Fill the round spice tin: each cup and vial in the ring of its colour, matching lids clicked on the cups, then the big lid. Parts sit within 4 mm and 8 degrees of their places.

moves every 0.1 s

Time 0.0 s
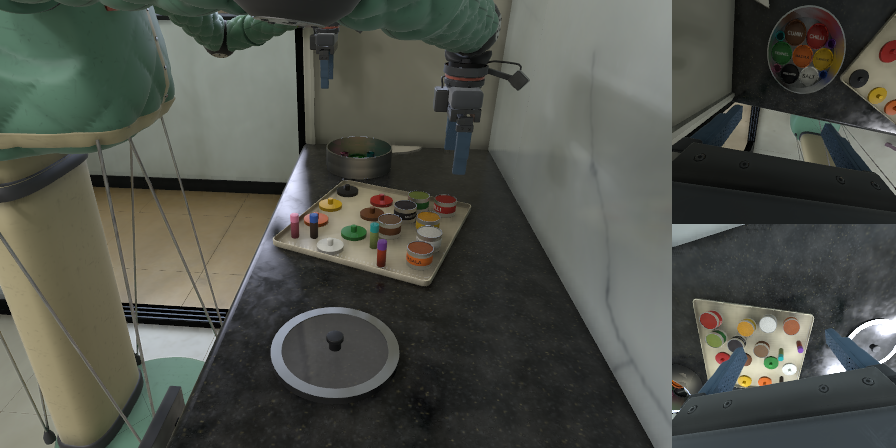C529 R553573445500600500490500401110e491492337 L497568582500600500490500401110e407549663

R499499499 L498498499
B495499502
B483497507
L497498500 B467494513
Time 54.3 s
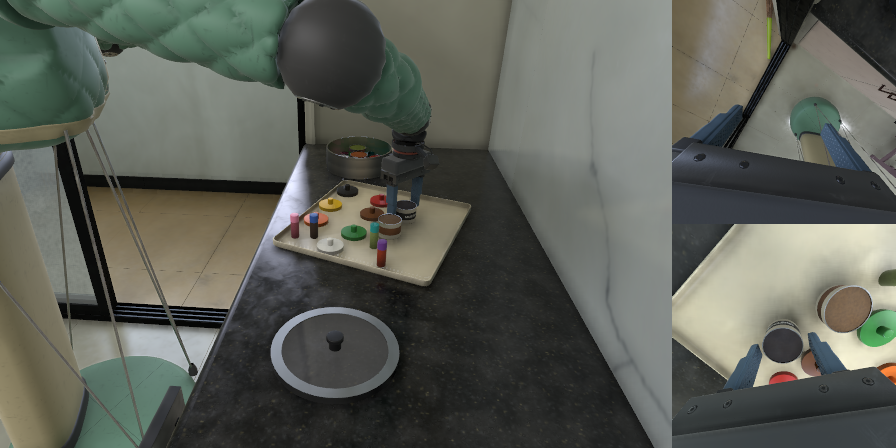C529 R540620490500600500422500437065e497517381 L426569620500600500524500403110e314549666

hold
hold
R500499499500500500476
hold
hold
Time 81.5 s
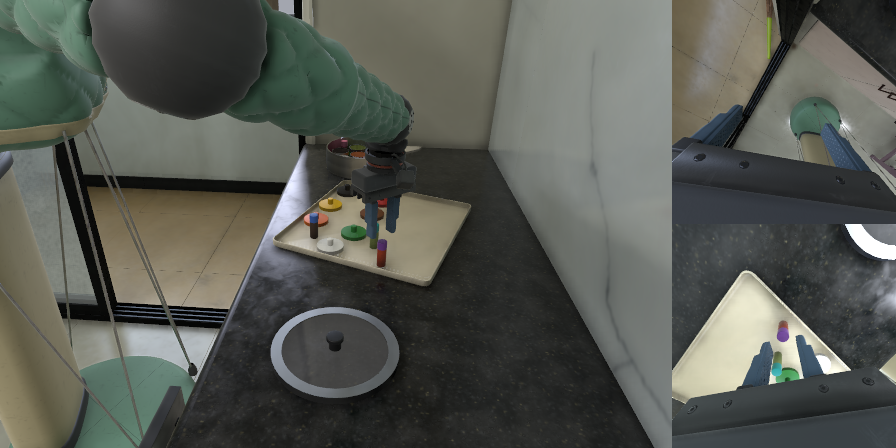C529 R523609442500600500414500449033e472507337 L426568619500600500524500403110e314549666

R499504498
hold
hold
R499498499
R499501499
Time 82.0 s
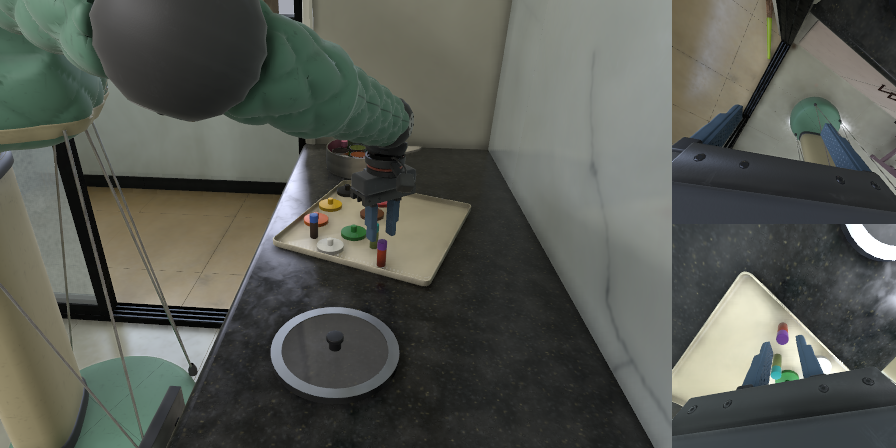C529 R523609442500600500414500449033e471508336 L426568619500600500523500403110e314549666

R500507500
R499511500
R499511500e506502507
R500508500e505503506
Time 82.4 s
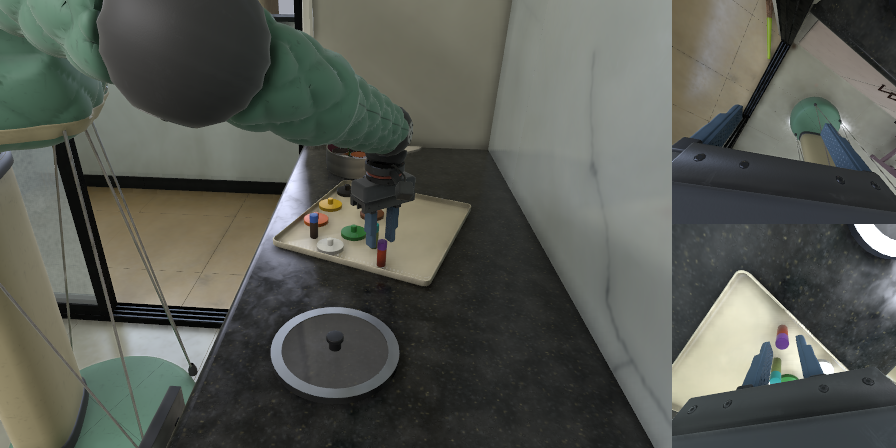C529 R523614442500600500414500449033e472509338 L426569619500600500524500403110e314549666

Re504503505
hold
hold
hold
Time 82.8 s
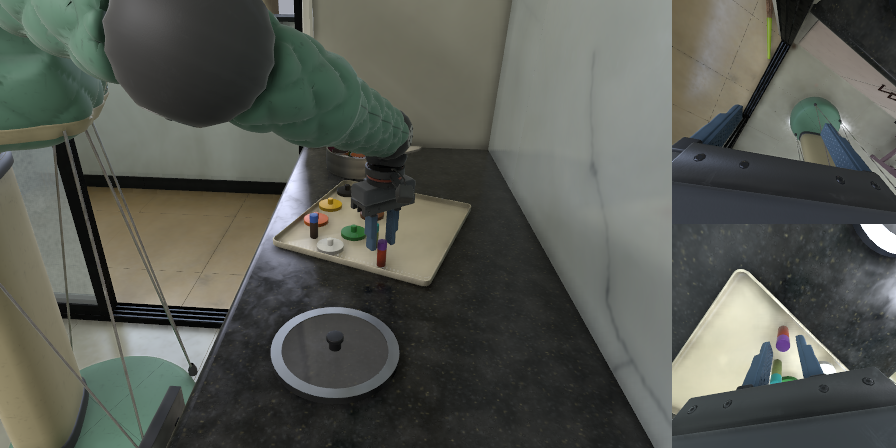C529 R523615443500600500414500449033e473509338 L426568619500600500524500403110e314549666

R499499499500500500476
hold
hold
hold
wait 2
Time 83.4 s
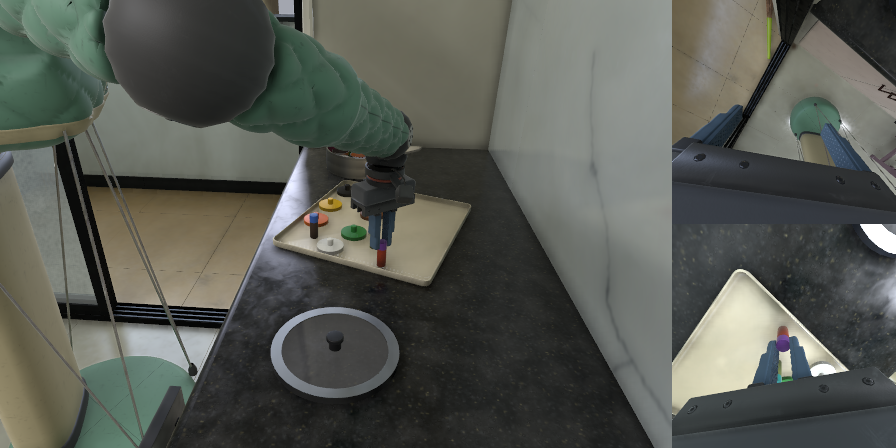C529 R523615443500600500414500449016e473509338 L426568619500600500524500403110e314549666

R499496499
R499490499
R500481499
R499473499
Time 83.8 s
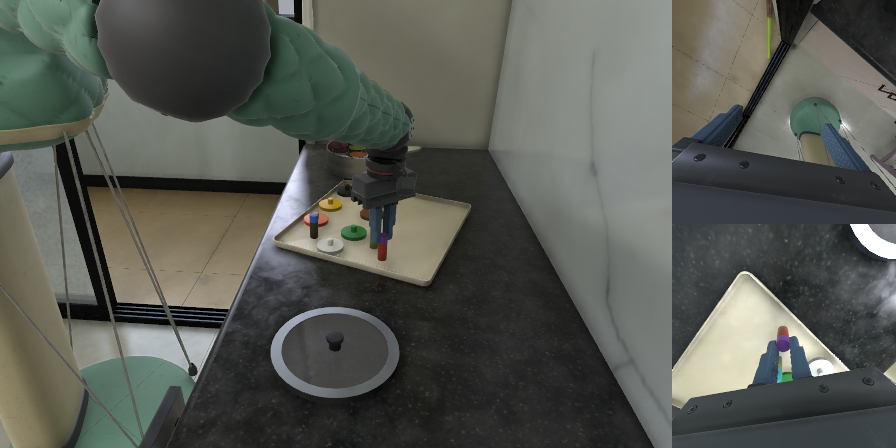C529 R523610442500600500414500450016e472508337 L426568619500600500524500403110e314549666

R499470505
R499473513
R501478527e518494520
R501482541e526497531
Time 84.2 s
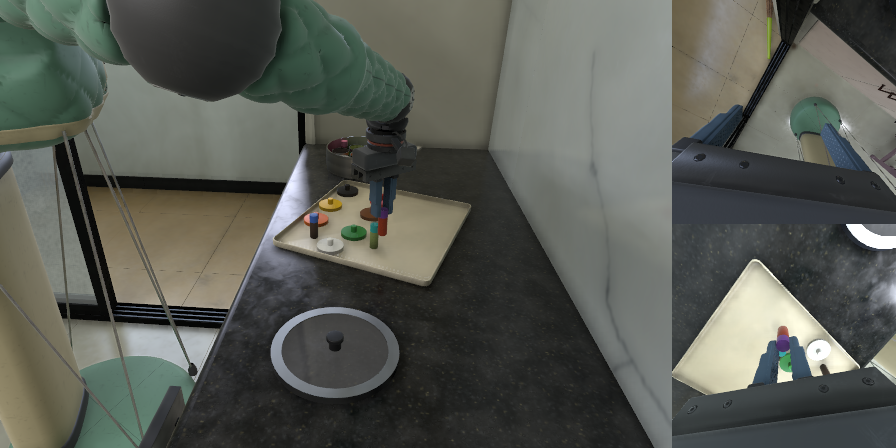C529 R523600450500600500414500449016e474504339 L426568619500600500524500403110e314549666

R501485552e532500542
R501488558e533501546
R500490558e531502547
R500492558e530504551
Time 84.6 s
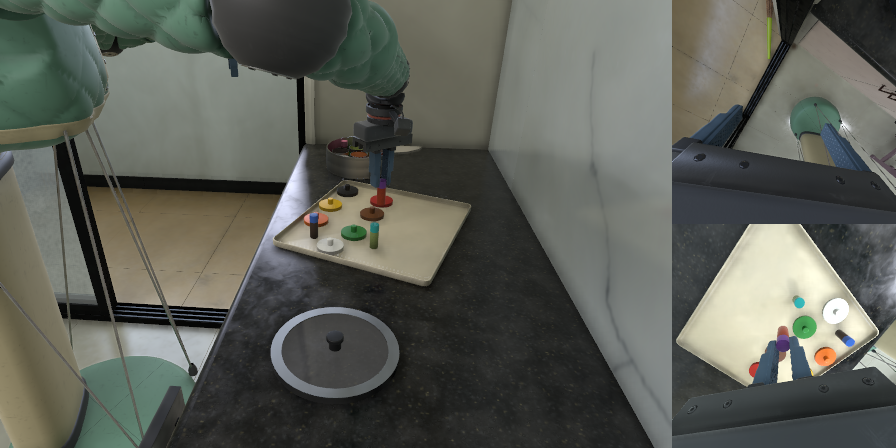C529 R524595474500600499414499450016e487504356 L426569620500600500523500403110e314549666

R501493556e527505551
R501494558e526505555
R501495558e524505557
R501496558e521505556
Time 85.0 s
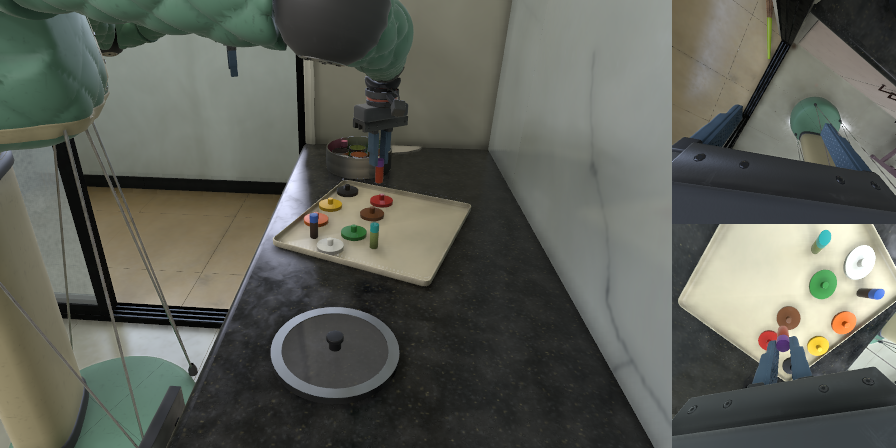C529 R526593499500600499414499450016e497505377 L426569619500600500524500403110e314549666

R501496559e518507556
R501497557e515506556
R501498557e513507559
R501499557e510508558
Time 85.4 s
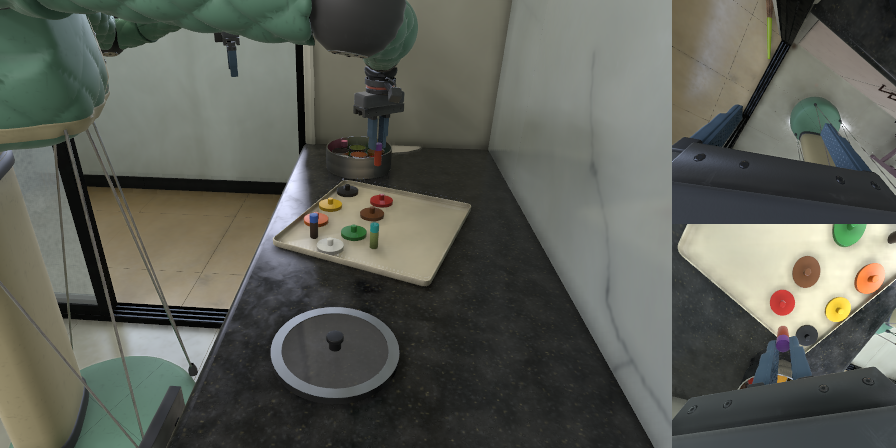C529 R527593523500600499414499450016e504507399 L426569620500600500524500403110e314549666

R501500558e508509562
R501501558e505508562
R501502554501500499500
R501504549
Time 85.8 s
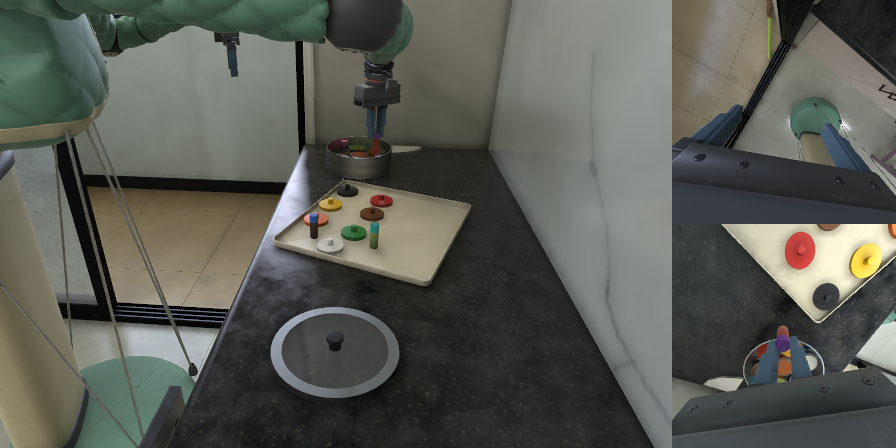C529 R528594547500600500414500449016e507509423 L426569620500600500524500403110e314549666

R501506536
R500506521
R499504509
R500501502
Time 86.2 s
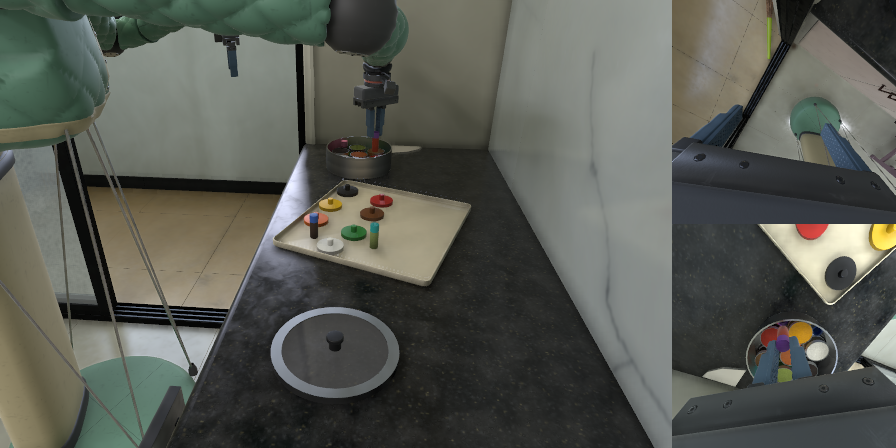C529 R528597556500600500414500449016e507512434 L426569620500600500524500403110e314549666

hold
hold
hold
R499505499
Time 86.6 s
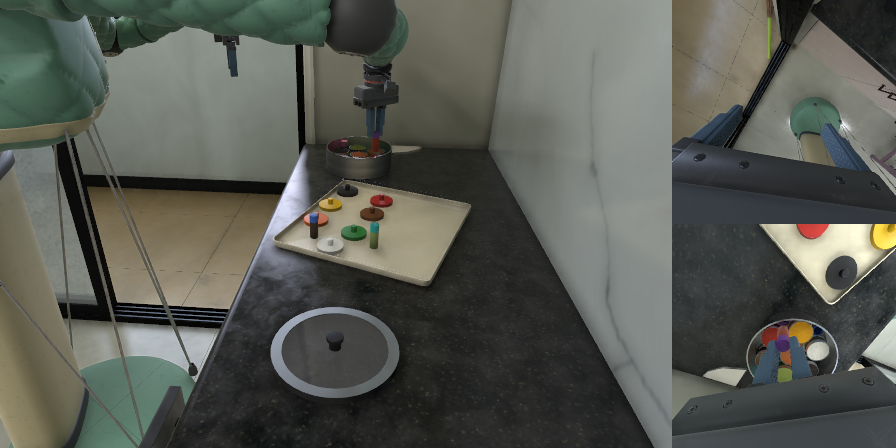C529 R528597556500600500414500449016e507512434 L426569620500600500524500403110e314549666

R499513499
R498524499
R499529499
R499528498
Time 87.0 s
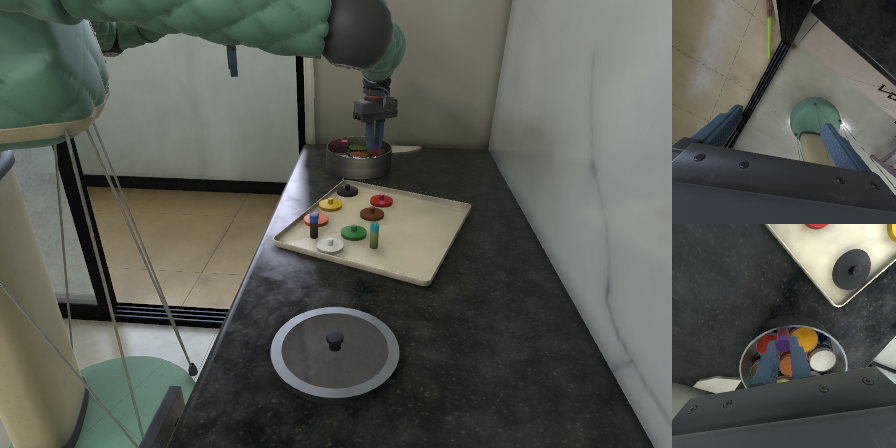C529 R528608556500600500414500450016e506517435 L426569620500600500524500403110e314549666

R499522498
R499515499
R499511499
hold
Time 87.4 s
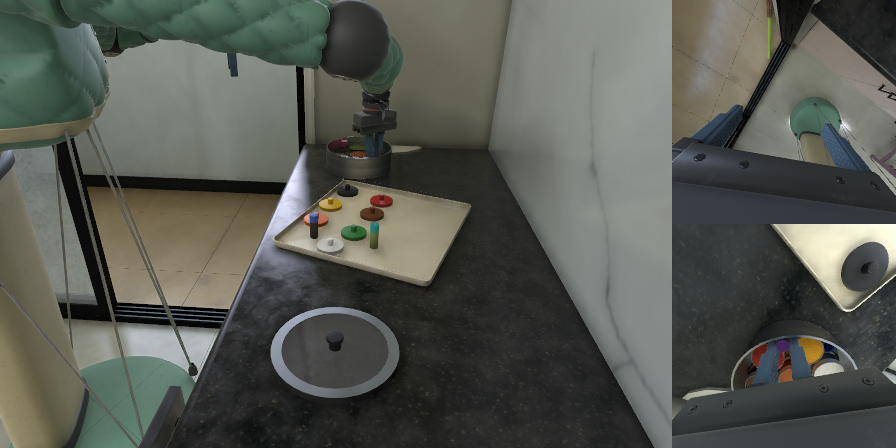C529 R528615556500600500414500449016e505521437 L426569620500600500524500403110e314549666

R499501498
hold
hold
R499499499500500500510
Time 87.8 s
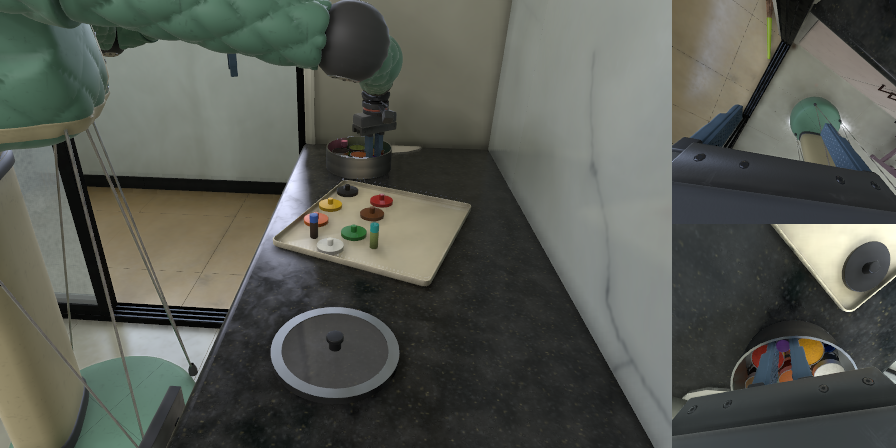C529 R528615556501600500414501449016e505522436 L426569620500600500524500403110e314549666

R499499499500500501506
hold
hold
hold
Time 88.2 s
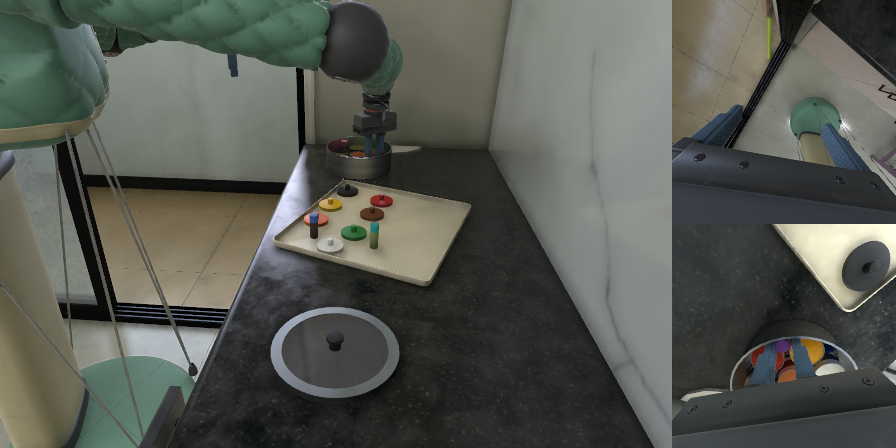C529 R528615556500600500414500449022e505522437 L426569620500600500524500403110e314549666

hold
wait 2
R500494499
R500489499
R499483497
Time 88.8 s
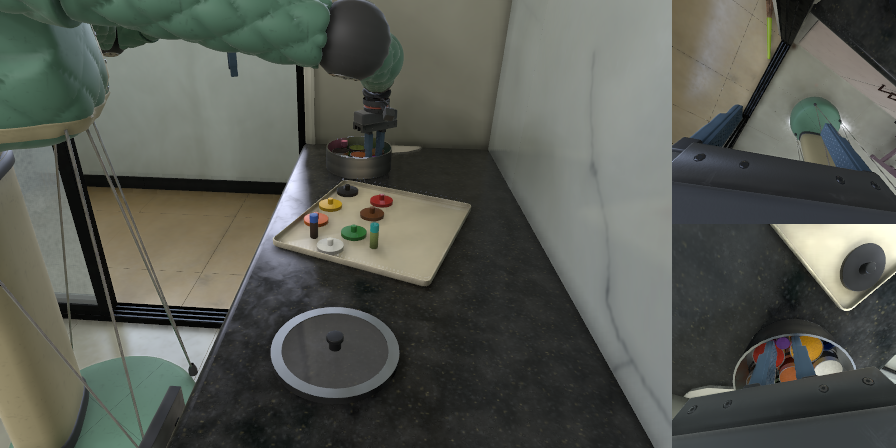C529 R528612556500600500414500449022e505521436 L426569620500600500524500403110e314549666

R497480493
R492480483
R486483470
R482486457500500500511
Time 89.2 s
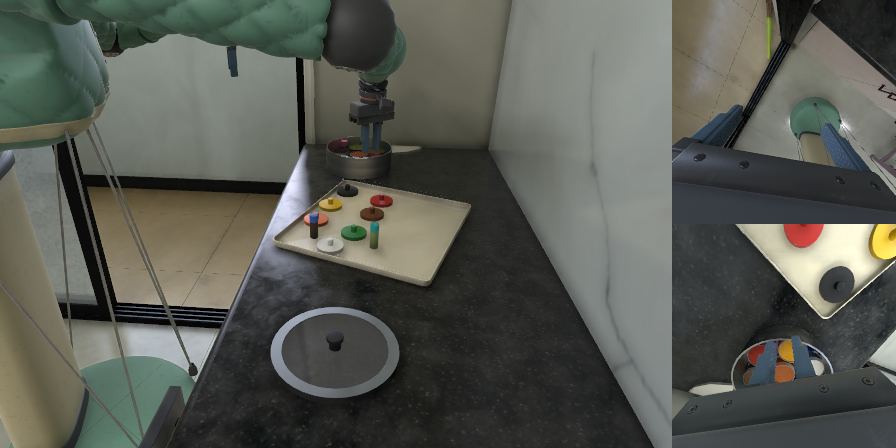C529 R525605548500600500414500450022e506517428 L426569620500600500523500403110e314549666

R478489449e501490458
R476492445e498493453
R476495445e496494454
R476497444e493498452
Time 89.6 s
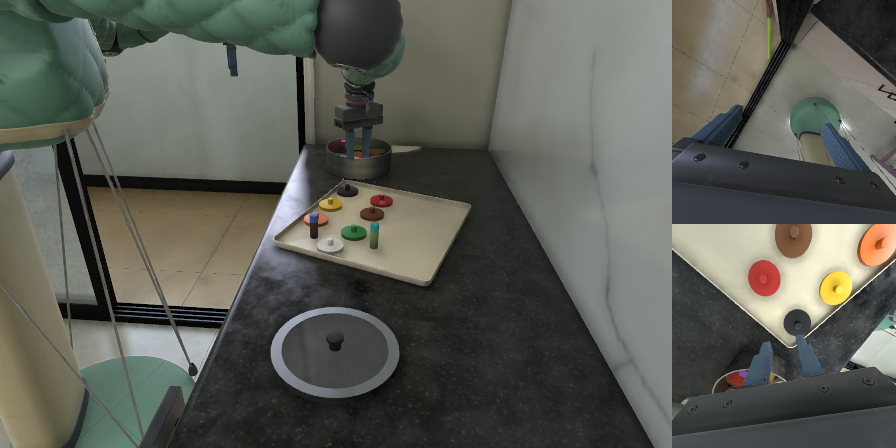C529 R516603528500600501414500449033e505512407 L426568619500600500524500403110e314549666

R476498445499500500500e491499452
R476499445e489499452
R476499445e487498452
R476501445e485498453
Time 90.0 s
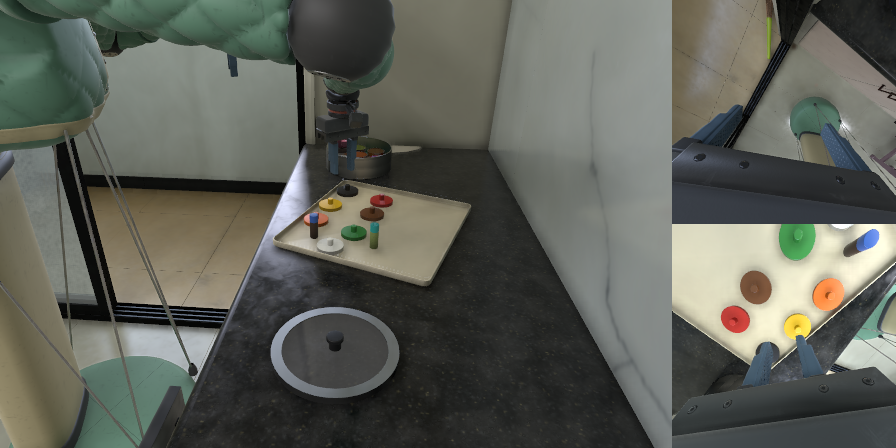C529 R505602503501600500414501449033e500511385 L426569619500600500524500403110e314549666

R476502444e482499451
R476503445e480499452
R476505445e478499453
R478507450e478501459
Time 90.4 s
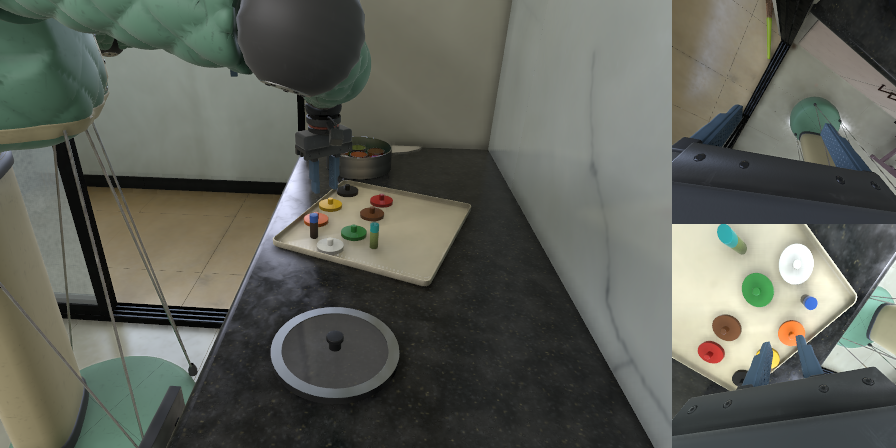C529 R495604481501600500414500449033e491510364 L426568619500600500524500403110e314549666

R481509457e480501465
R486510468
R492510483
R497508493
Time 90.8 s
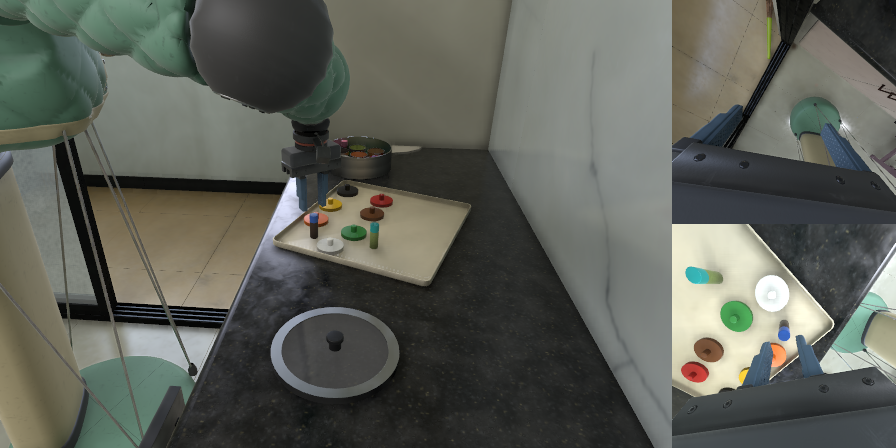C529 R490609470500600500414500449033e484510352 L426568619500600500524500403110e314549666

hold
hold
hold
hold
R499504498
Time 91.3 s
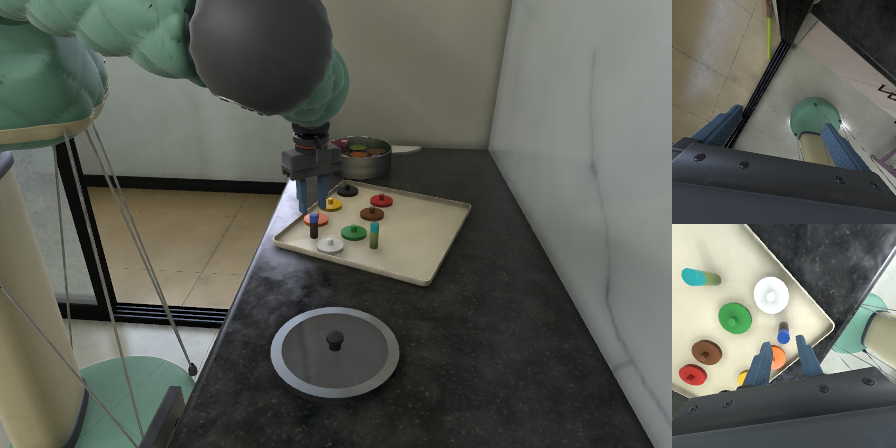C529 R490609470500600500414500449033e483511352 L426569619500600500523500403110e314549666

R499510498
R499512499
R500510499
R499506499
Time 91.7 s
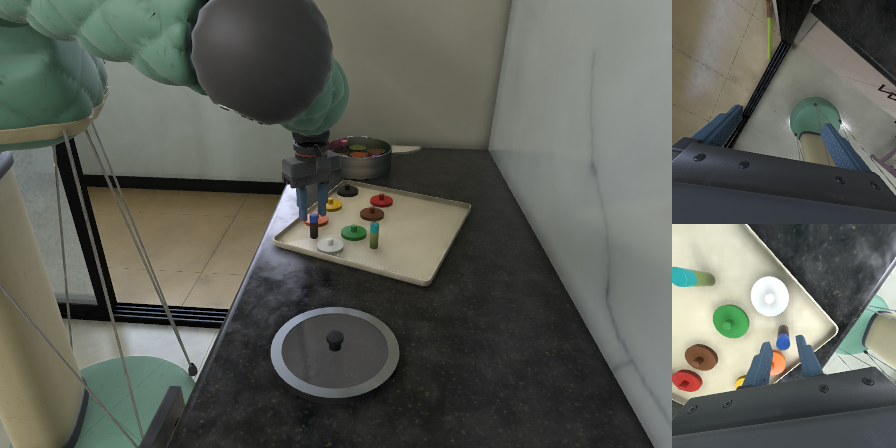C529 R490614470500600500414500450033e483513353 L426569619500600500524500403110e314549666

hold
hold
hold
R500499499501500500476
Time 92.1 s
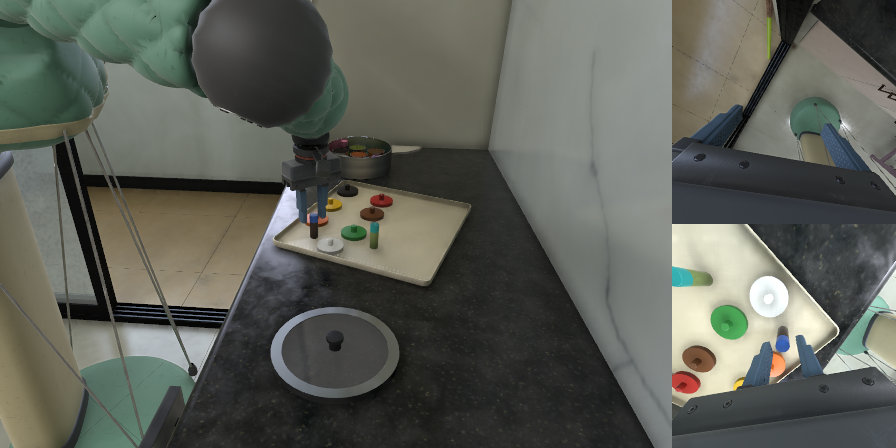C529 R490615470500600500414500449033e483514353 L426568619500600500524500403110e314549666

hold
hold
hold
R499496499
R499491499
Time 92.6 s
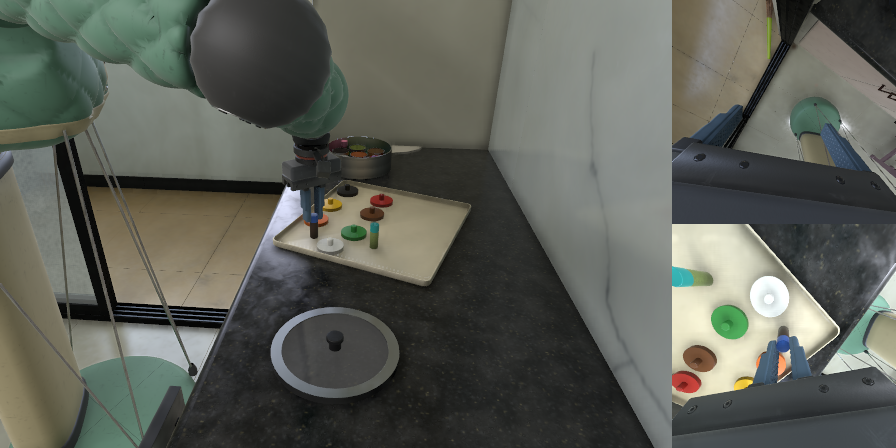C529 R490615470500600500414500449016e483514352 L426569619500600500524500403110e314549666

R500483503500501500500
R501476509500503500500
R504472521500507500500e514489519
R507472534500512500500
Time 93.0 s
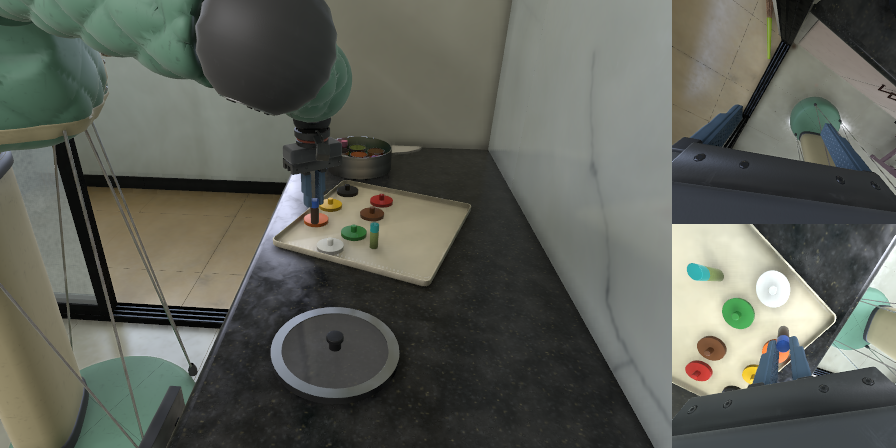C529 R490607472500600500412500452016e485510355 L426568619500600500524500403110e314549666

R509477544500516500500
R510482548500518500500
R510485548500519500500
R510487548500519500500e520504547
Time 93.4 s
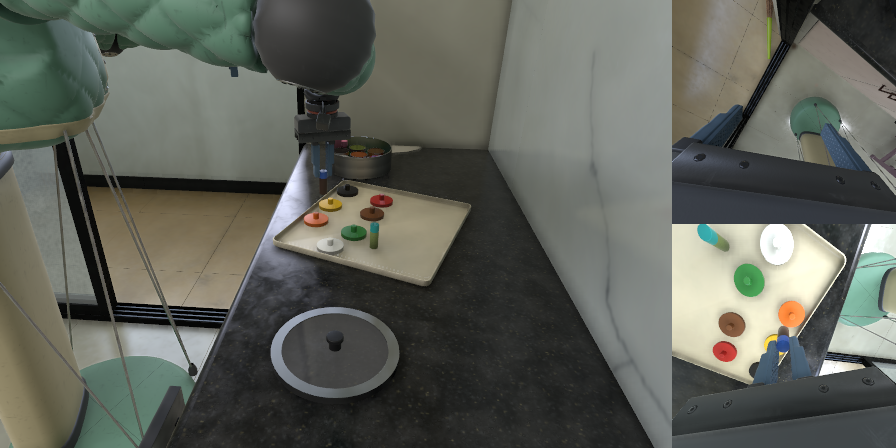C529 R495598494500600500403499477016e495510372 L426569620500600500524500403110e314549666

R510490548501519499500e518504549
R510491550501519499500e517504551
R510493549500519500500
R511493551500519500500
